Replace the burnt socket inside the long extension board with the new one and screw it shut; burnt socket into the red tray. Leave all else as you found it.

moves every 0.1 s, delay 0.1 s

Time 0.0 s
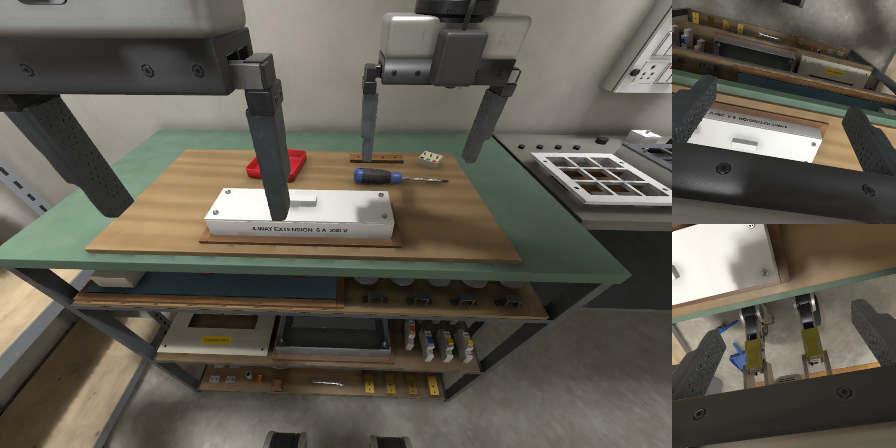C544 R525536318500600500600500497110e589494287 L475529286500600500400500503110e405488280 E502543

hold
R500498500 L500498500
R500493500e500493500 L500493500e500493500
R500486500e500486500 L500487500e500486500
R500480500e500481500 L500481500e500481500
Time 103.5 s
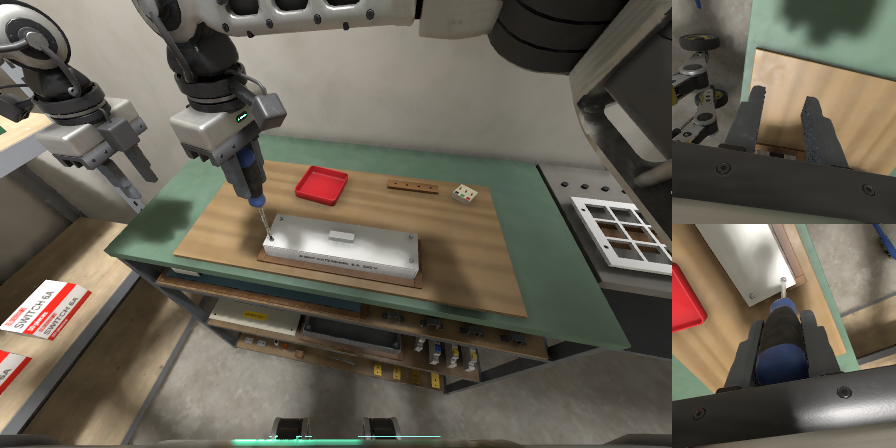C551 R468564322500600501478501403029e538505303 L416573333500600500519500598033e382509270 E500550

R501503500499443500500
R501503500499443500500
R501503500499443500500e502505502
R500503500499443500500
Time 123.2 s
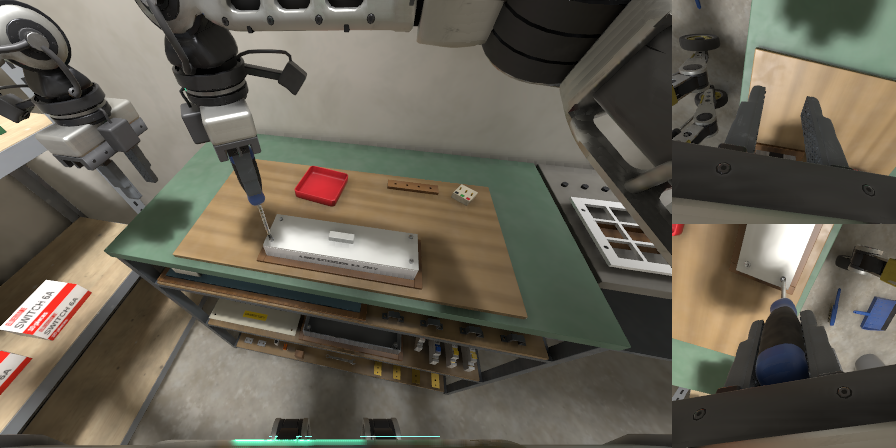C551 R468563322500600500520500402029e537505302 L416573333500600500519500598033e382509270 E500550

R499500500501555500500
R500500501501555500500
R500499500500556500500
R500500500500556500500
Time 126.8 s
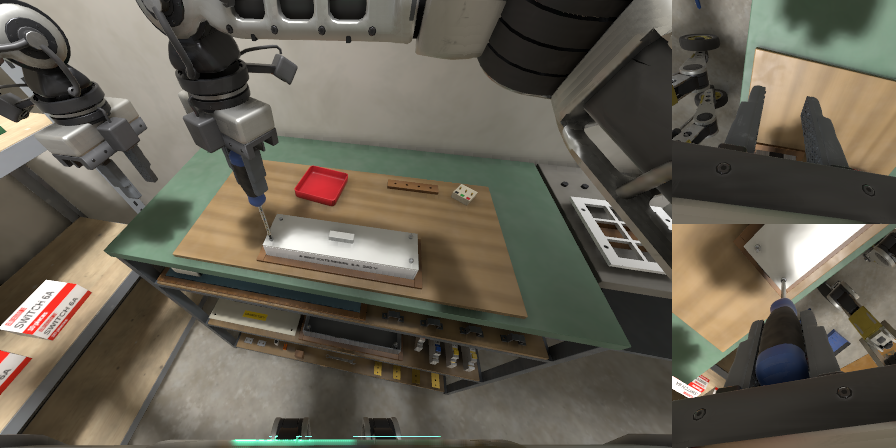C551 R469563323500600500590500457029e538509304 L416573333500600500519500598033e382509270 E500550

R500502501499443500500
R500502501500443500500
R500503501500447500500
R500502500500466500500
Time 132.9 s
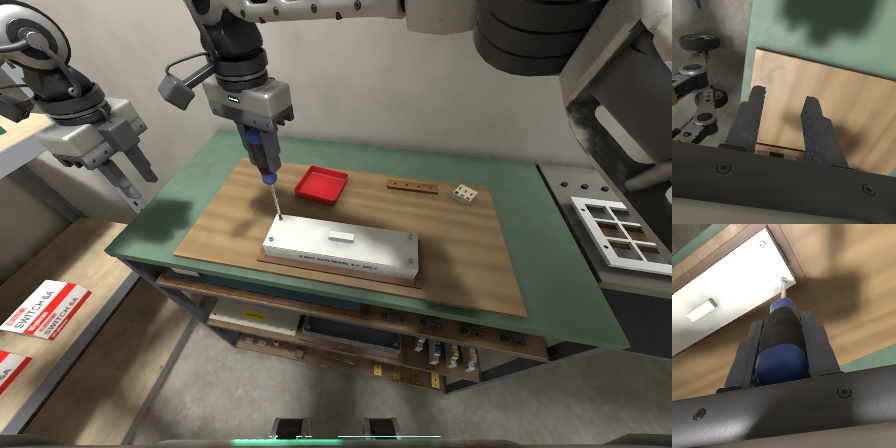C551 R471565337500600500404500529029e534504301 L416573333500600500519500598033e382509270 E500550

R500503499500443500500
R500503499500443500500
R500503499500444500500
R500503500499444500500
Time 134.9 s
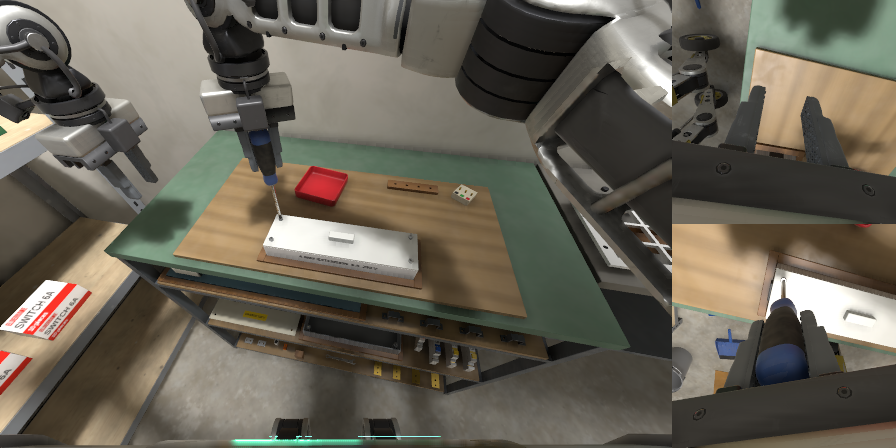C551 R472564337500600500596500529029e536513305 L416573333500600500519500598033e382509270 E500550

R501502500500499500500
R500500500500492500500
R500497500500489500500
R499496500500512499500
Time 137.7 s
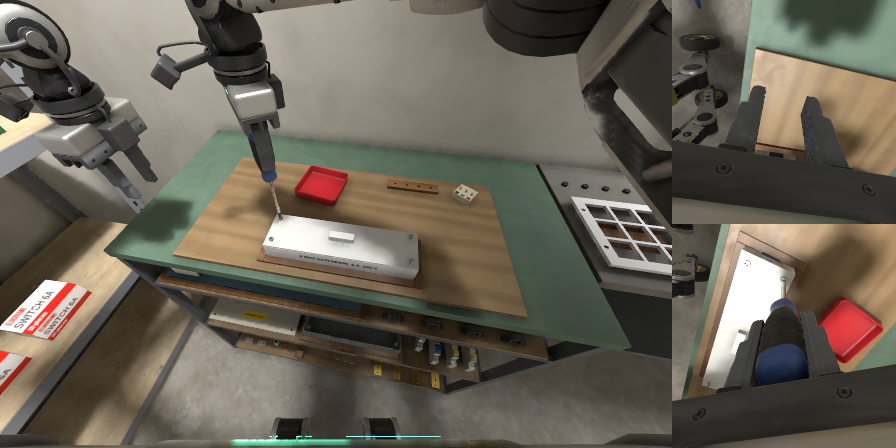C551 R471563337500600500473500596029e532500299 L416573333500600500519500598033e382509270 E500550

R500505500500523500500
R500505500500490500500
R500504500500460500500
R499503501500446500500
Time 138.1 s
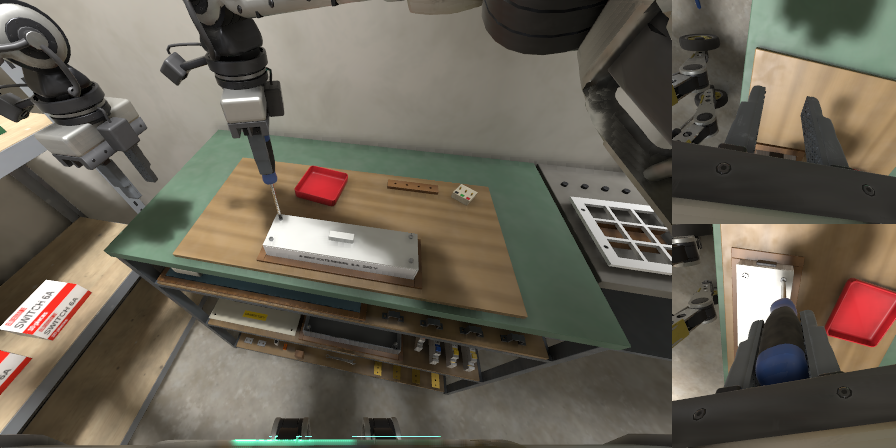C551 R471564337500600500466500594029e532500299 L416573333500600500519500598033e382509270 E500550

R499503501500443500500
R499503500500443500500
R500503500500443500500
R500503500500443500500
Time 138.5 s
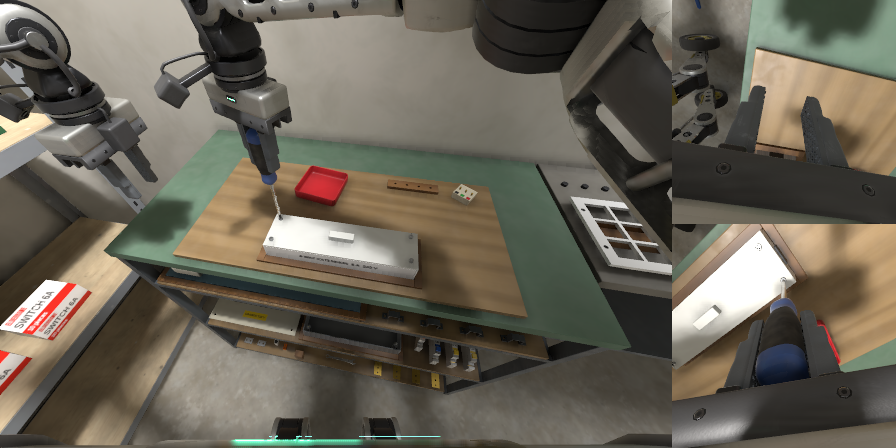C551 R471564337501600501408500539029e533504301 L416573333500600500519500598033e382509270 E500550

R500503500499443500500
R500503500499443500500
R500503499499443500500
R500503499500443500500
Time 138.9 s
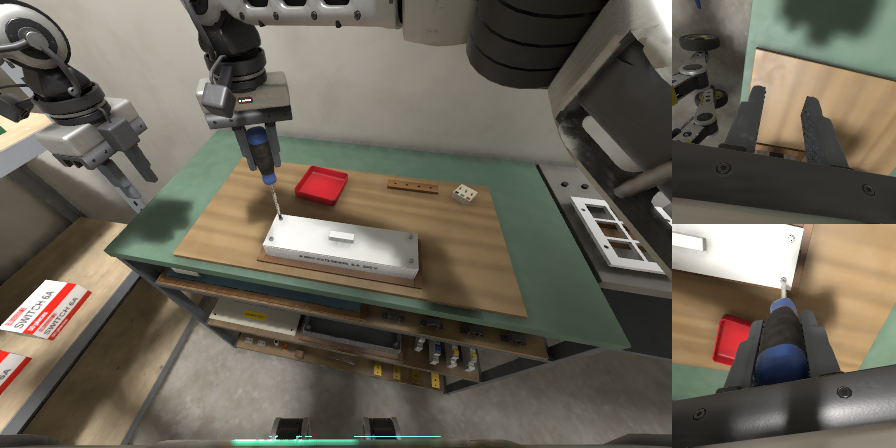C551 R471564336501600500409501458029e534506302 L416573333500600500519500598033e382509270 E500550

R500503499500443500500e503503502
R501503500499443500500
R501503500499443500500
R501503500499443500500
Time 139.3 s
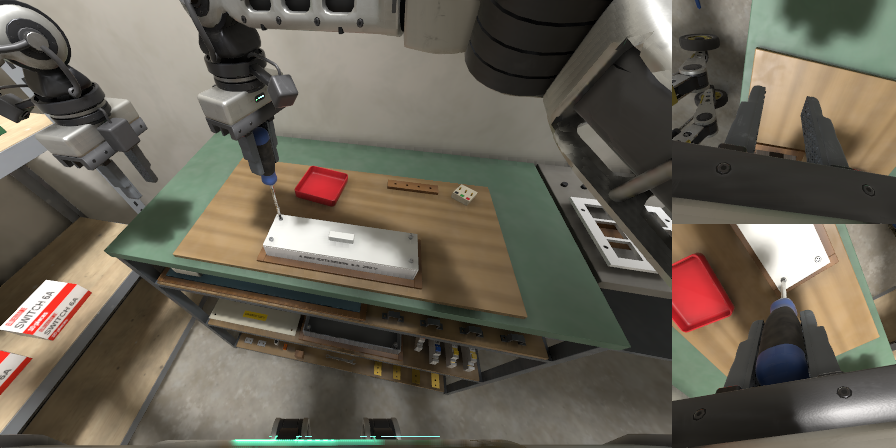C551 R471564336500600501470501405029e535508303 L416573333500600500519500598033e382509270 E500550

R500503500499442500500
R500503500499443500500
R500503500500443500500
R501503500500443500500
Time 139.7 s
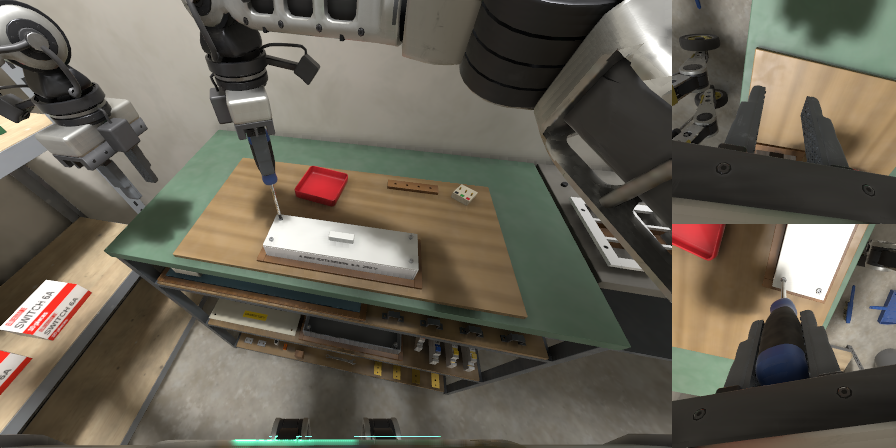C551 R471564336500600500550500413029e536511304 L416573333500600500519500598033e382509270 E500550

R501503501499443500500
R500503501499443500500
R500503500500443500500
R500503500500443500500
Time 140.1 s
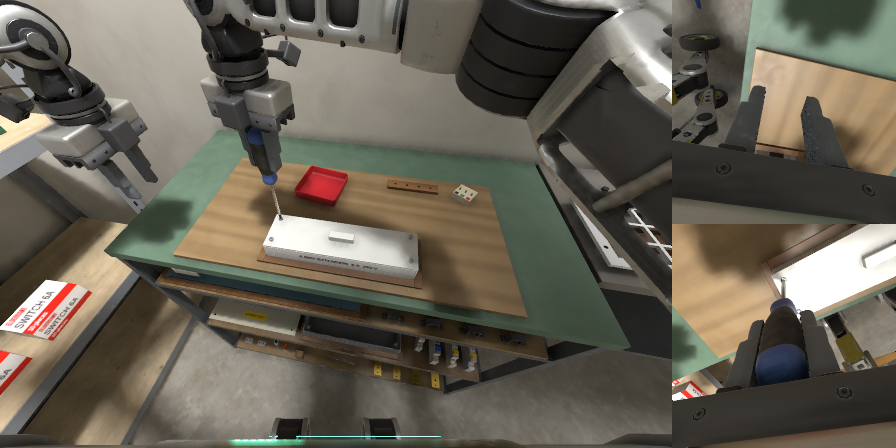C551 R471564336500600500598500478029e536513304 L416573333500600500519500598033e382509270 E500550

R500503501500446500500
R500503501500466500500
R500503500500487500500
hold
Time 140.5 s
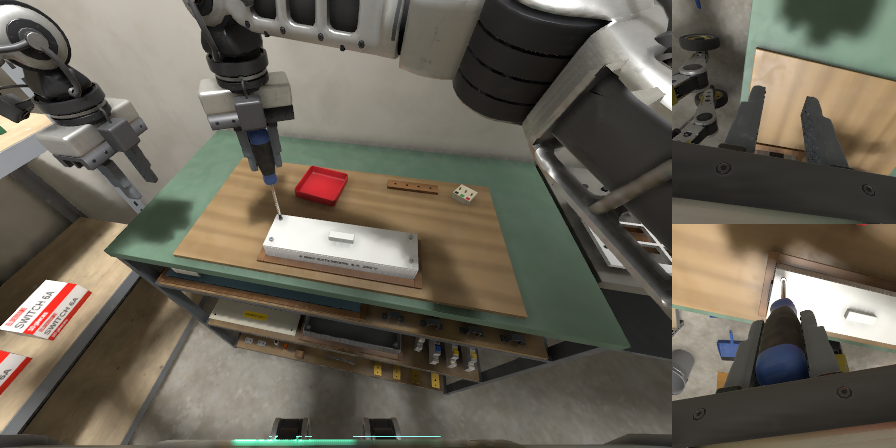C551 R471564336500600500596500528029e536514305 L416573333500600500519500598033e382509270 E500550

hold
R500500501500491500500
R500497500500488500500
R500496500500511500500
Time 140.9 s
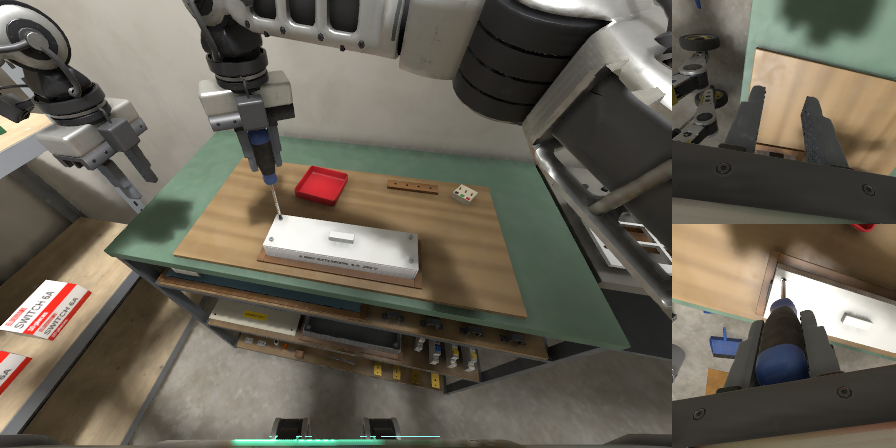C551 R471564336500600500593500537029e536514305 L416573333500600500519500598033e382509270 E500550

R500496500500539500500
R500498499500553500500e500493498
R500500499500556500500
R500500500500556501500
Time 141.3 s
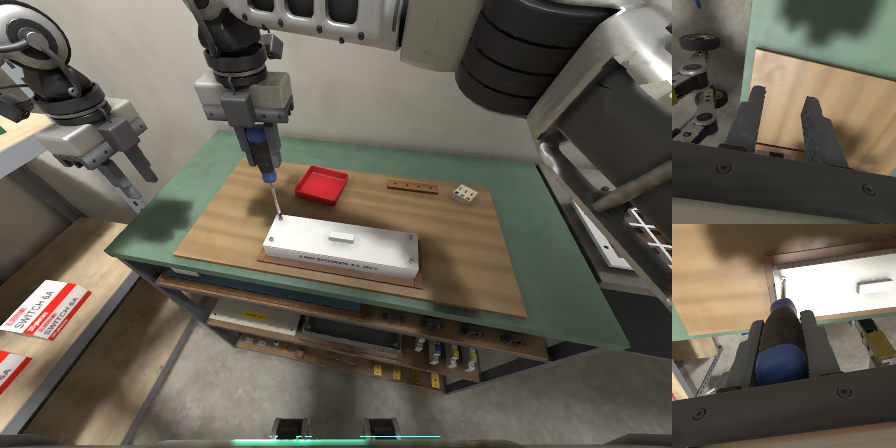C551 R471563336500600500595500470029e536511304 L416573333500600500519500598033e382509270 E500550

R500500500500556501500
R500499500500556500500
R499500500500555500500
R499500500500555500500
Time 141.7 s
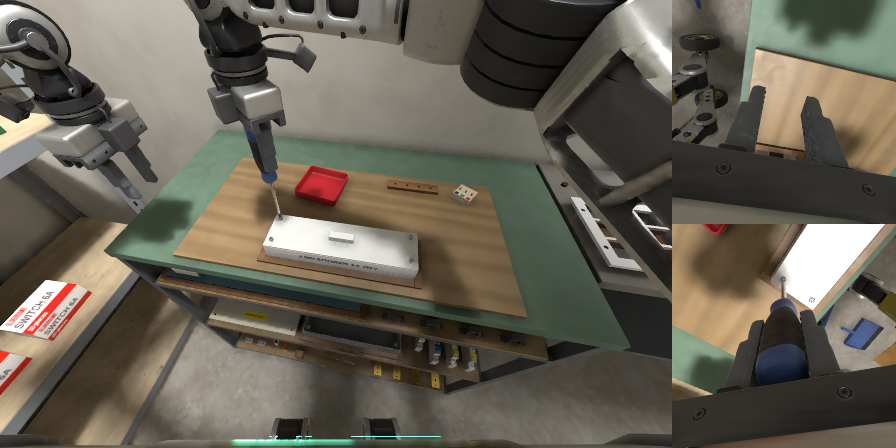C551 R471563336500600500543500409029e536510304 L416573333500600500519500598033e382509270 E500550

R499500500500556500500
R500499500500556500500
R500500500500556500500e498492497
R500500500500556500500
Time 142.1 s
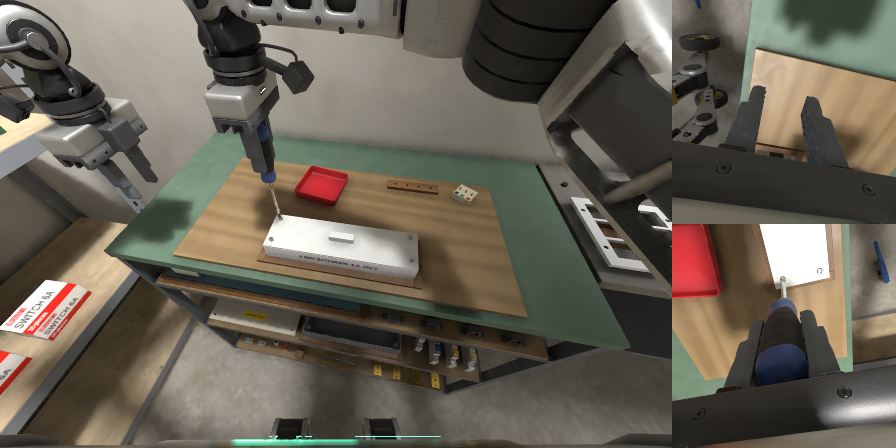C551 R471563336500600500462500408029e535508303 L416573333500600500519500598033e382509270 E500550

R499499500500556500500
R499499501500556500500
R500500501500556500500
R500500500500555500500
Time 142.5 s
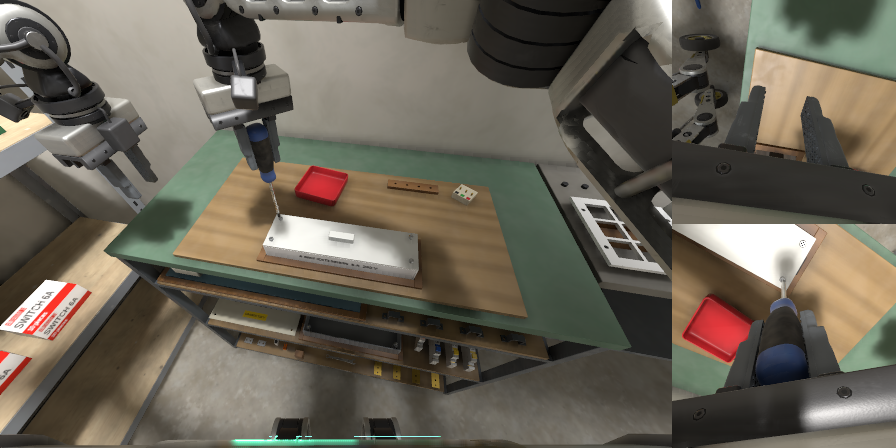C551 R471563336500600500406500466029e534505302 L416573333500600500519500598033e382509270 E500550

R501500500500555500500
R500499501500556500500
R501500501500556500500
R500500500500556500500
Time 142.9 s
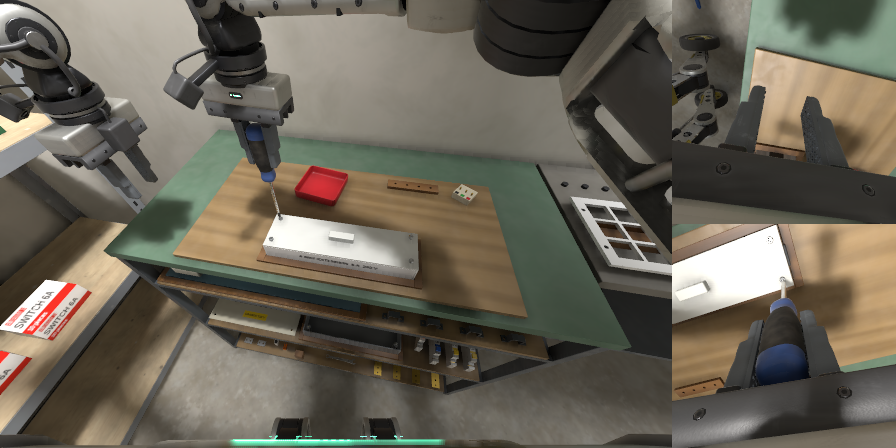C551 R471563337500600500411500546029e534503301 L416573333500600500519500598033e382509270 E500550

R501499500500556500500
R501499500500556500500e496490495
R500501499500553500500
R500503500500541500500
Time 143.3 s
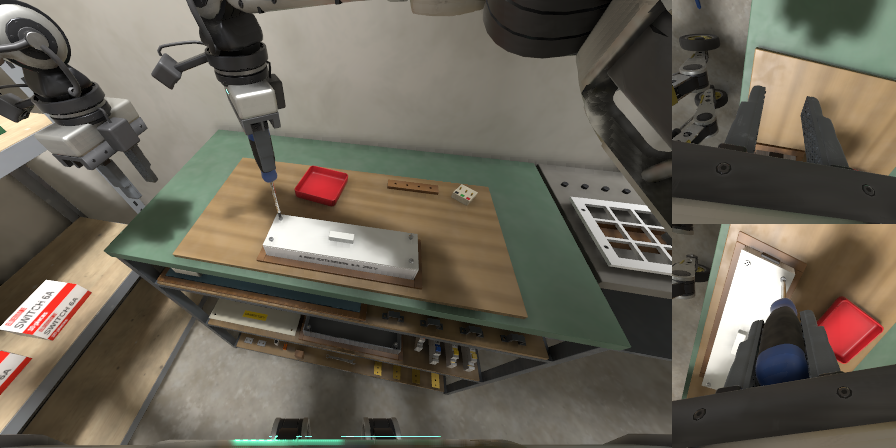C551 R471563337500600501473499596029e532499299 L416573333500600500519500598033e382509270 E500550

R500505500500522500500
R500504500500490500500
R499504500500460500500
R499504501500446500500
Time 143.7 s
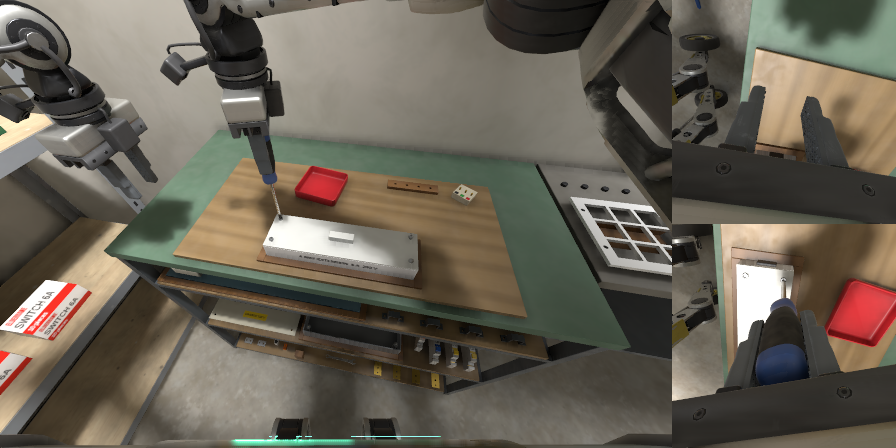C551 R471564337500600500466500594029e532500299 L416573333500600500519500598033e382509270 E500550

R500503501500444500500
R500503500500443500500
R499503500500443500500
R499503500500443500500
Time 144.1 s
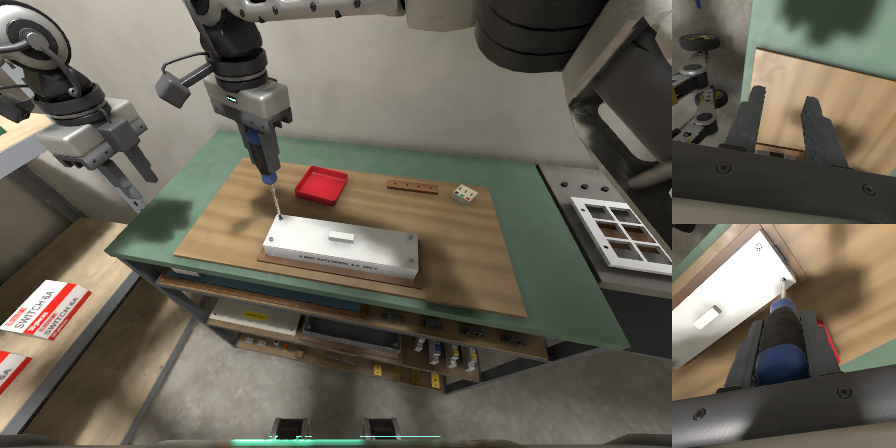C551 R471564337500600500408500539029e533504301 L416573333500600500519500598033e382509270 E500550

R500503500499443500500
R500503500499443500500
R500503499500443500500
R500503499500443500500
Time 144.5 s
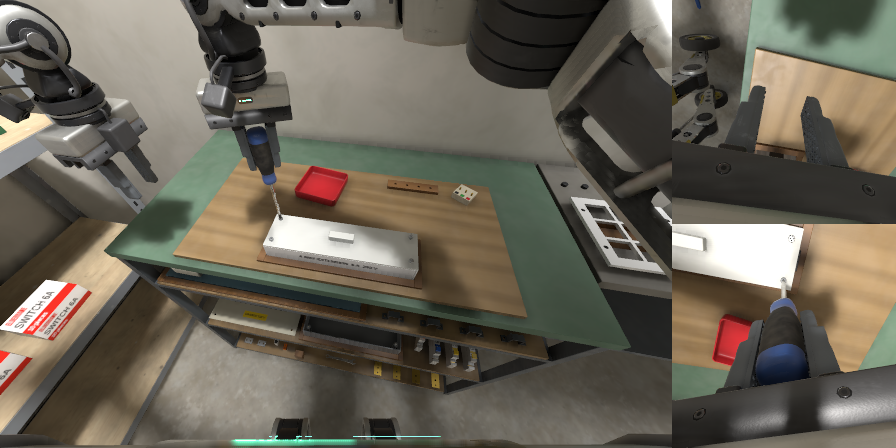C551 R471564336501600501409501458029e534506302 L416573333500600500519500598033e382509270 E500550

R500503500499443500500
R501503500499443500500
R501503500499443500500
R501503500499443500500e502503501
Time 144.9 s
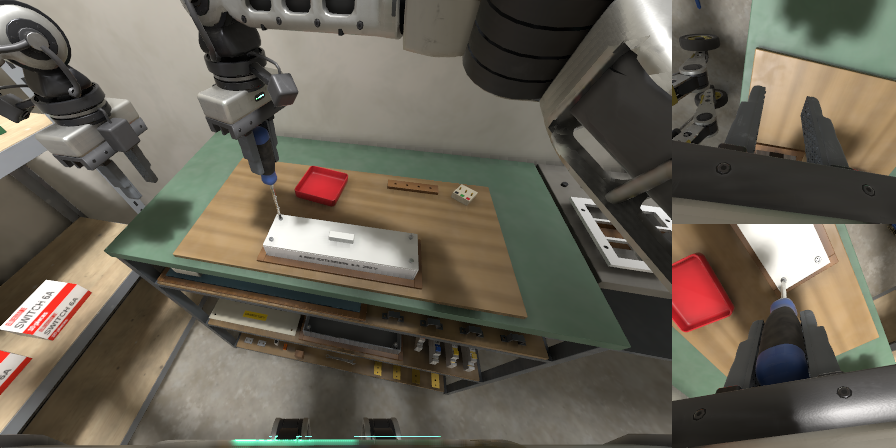C551 R471564336500600501470501405029e535509303 L416573333500600500519500598033e382509270 E500550

R500503500499443500500
R500503500500443500500
R500503500500443500500
R501503500499443500500
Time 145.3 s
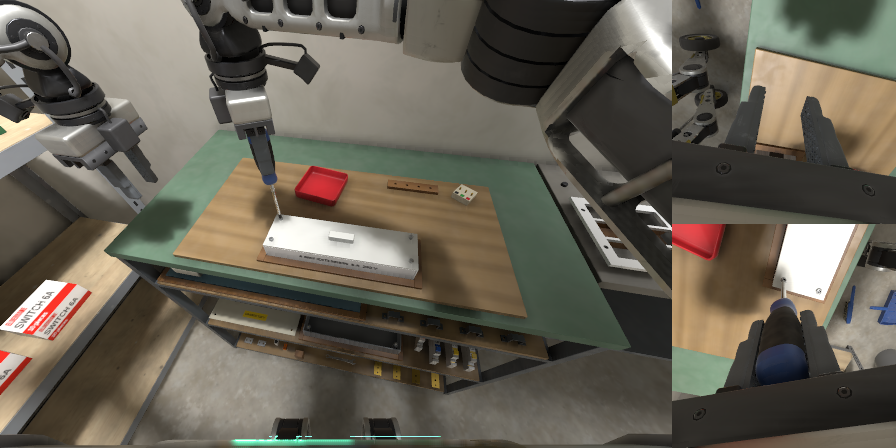C551 R471564336500600501550500413029e536510304 L416573333500600500519500598033e382509270 E500550

R500503500499443500500
R500503500500443500500
R500503500500443500500
R500503501499443500500
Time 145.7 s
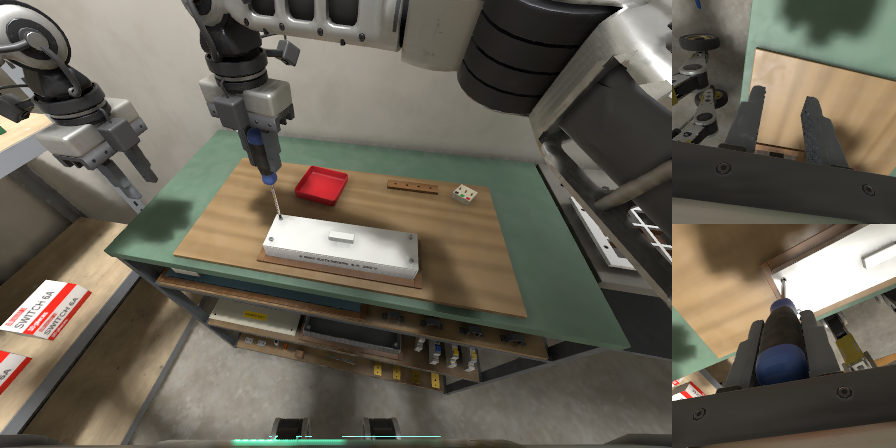C551 R471564336500600501598500479029e536512304 L416573333500600500519500598033e382509270 E500550

R500503501499447500500
R500503501500466500500
R500503500500487500500
hold
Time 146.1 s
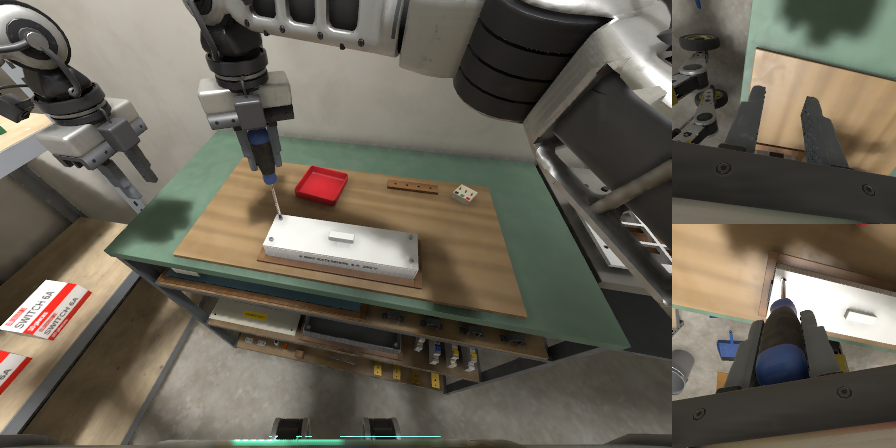C551 R471564336500600500596500528029e536513305 L416573333500600500519500598033e382509270 E500550

hold
R500500500500491500500
R500497500500488500500
R500496500500511500500
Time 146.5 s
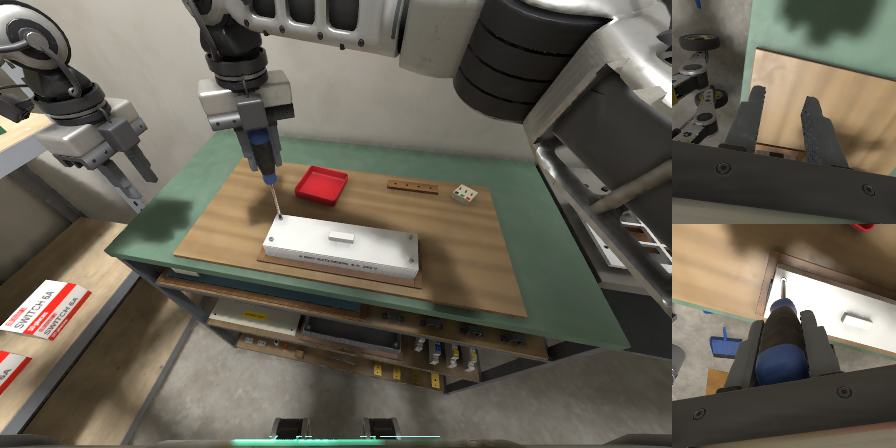C551 R471564336500600500593500537029e536513304 L416573333500600500519500598033e382509270 E500550

R500497500500539500500
R500499499500553500500
R500499500500555501500
R500499500500556501500
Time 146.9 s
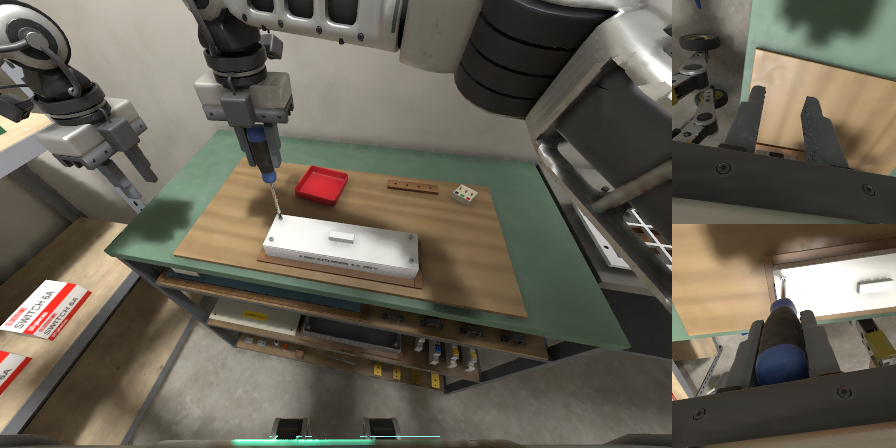C551 R471563336500600500596500471029e536512304 L416573333500600500519500598033e382509270 E500550

R500499500500556500500e499493498
R500500500500556500500
R499500499500556500500
R499500500500556500500
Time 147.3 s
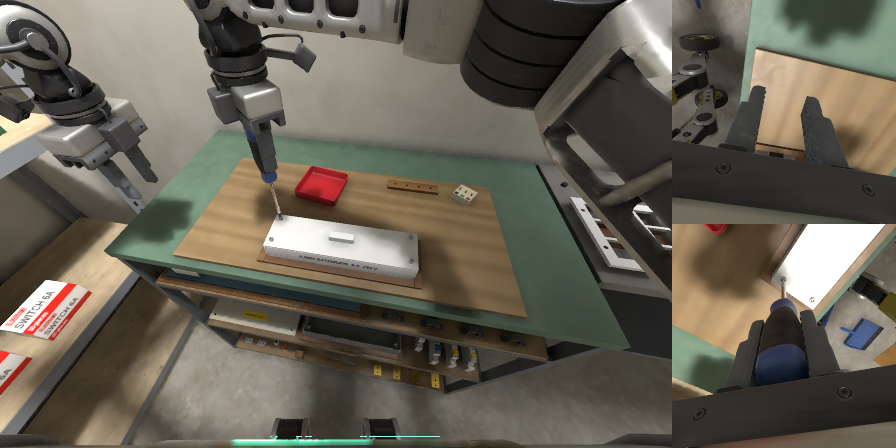C551 R471563336500600500542500409029e536510304 L416573333500600500519500598033e382509270 E500550

R499499500500556500500
R500500500500555500500
R500500500500555500500
R500500500500556500500
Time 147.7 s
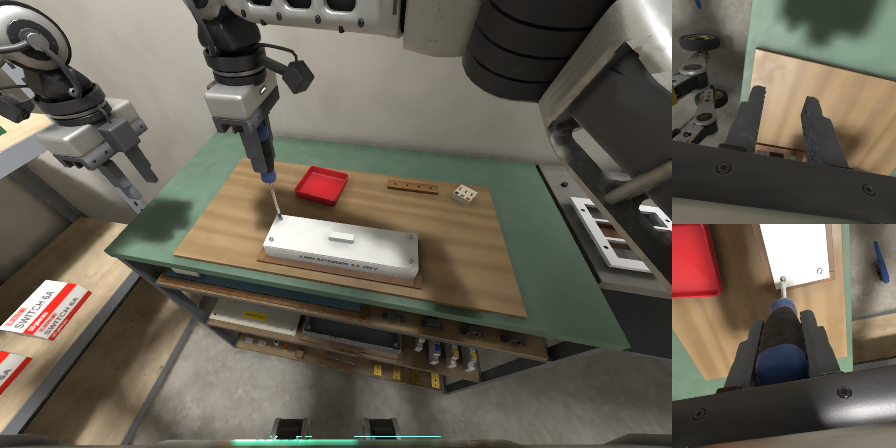C551 R471563336500600500462500407029e535508303 L416574333500600500519500598033e382509270 E500550

R499499500500556500500e497491496
R500500501500556500500
R500500501501556500500
R500500501500556500500
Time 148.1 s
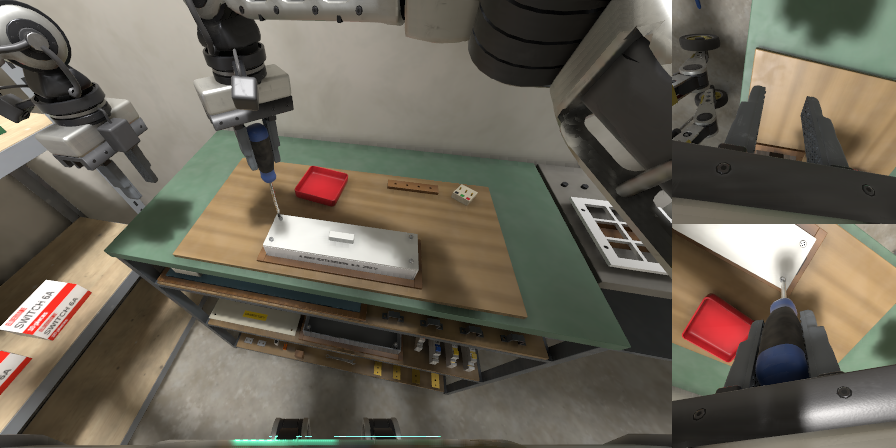C551 R471563336500600500406500466029e534505302 L416573333500600500519500598033e382509270 E500550

R500499500500556500500
R500499500500556500500
R501500500500555500500
R501500501500555500500
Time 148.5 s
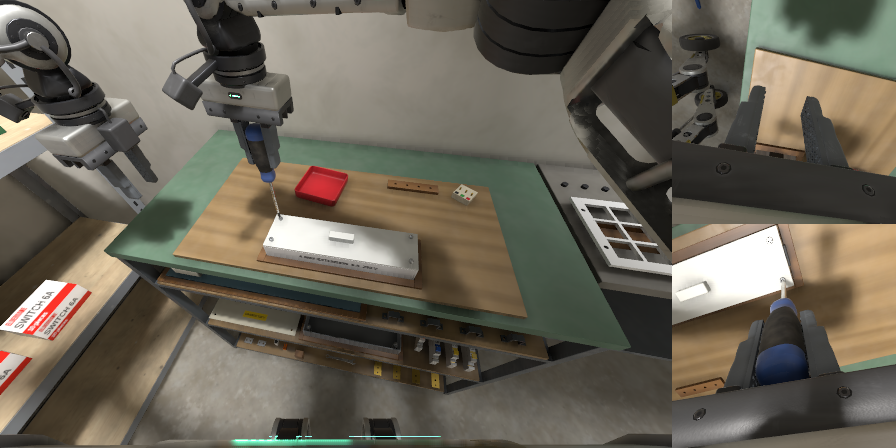C551 R471563337500600500411500546029e534503300 L416573333500600500519500598033e382509270 E500550

R500499500500556500500
R500500500500556500500
R501500500500553500500
R500503500500541500500
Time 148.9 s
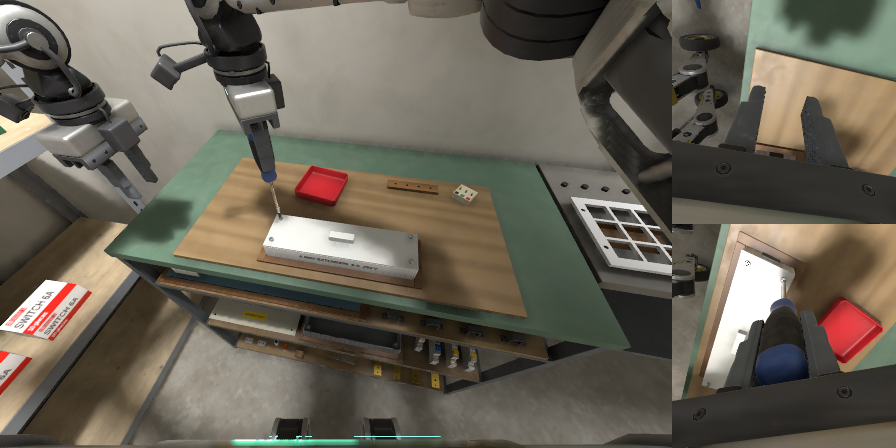C551 R471563337500600500473500596029e533500299 L416573333500600500519500598033e382509270 E500550

R500505500500523500500
R500505500500490500500
R500504500500460500500
R500503500500446500500
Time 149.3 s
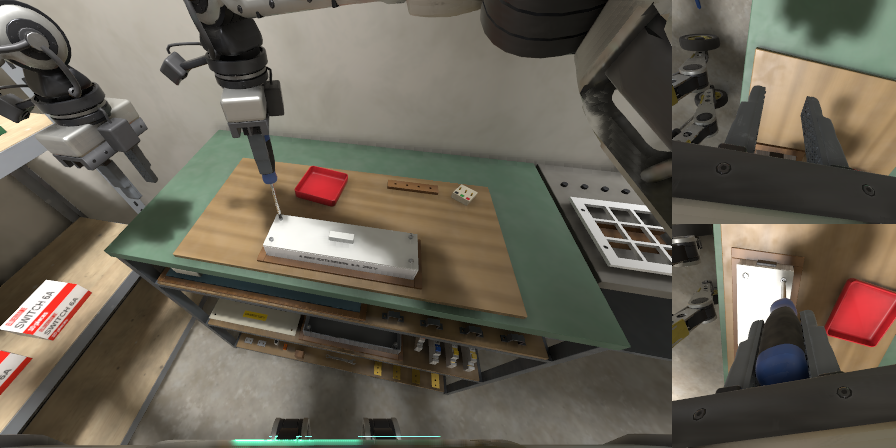C551 R471564337500600500466500594029e532501300 L416573333500600500519500598033e382509270 E500550

R500503500500444500500
R499503500500443500500
R499503500500443500500
R499503500499443500500
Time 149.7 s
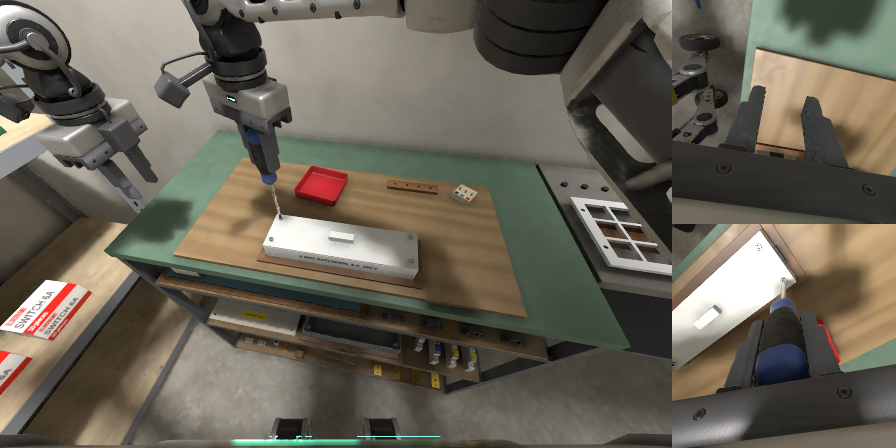C551 R471564337500600501408500539029e534504301 L416573333500600500519500598033e382509270 E500550

R500503500499443500500e502505502
R500503499500443500500
R500503499500443500500
R500503500499443500500
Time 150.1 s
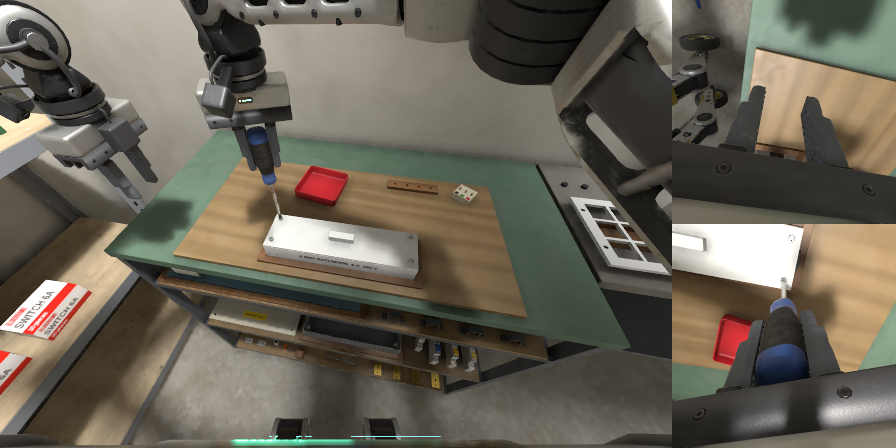C551 R471564336501600501409501458029e534506302 L416573333500600500519500598033e382509270 E500550

R500503500499443500500
R501503500499443500500
R501503500499443500500
R501503500499443500500
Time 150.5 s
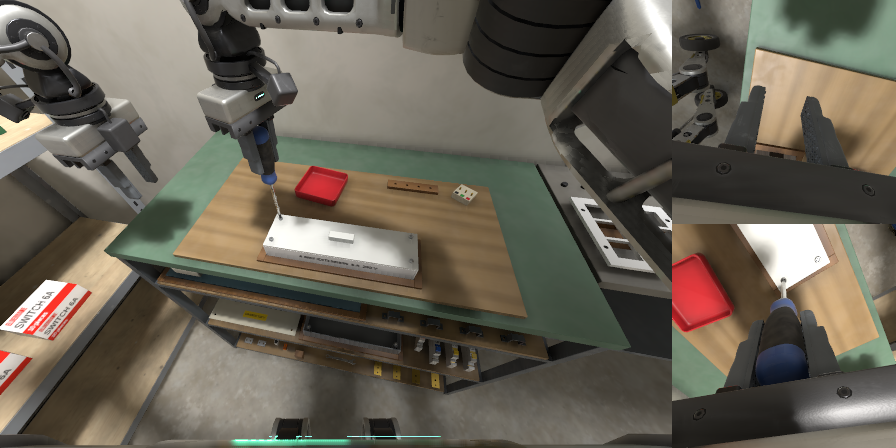C551 R471564336500600500470500405029e535508303 L416573333500600500519500598033e382509270 E500550

R500503500500443500500
R500503500500443500500
R500503500499443500500
R501503500499443500500
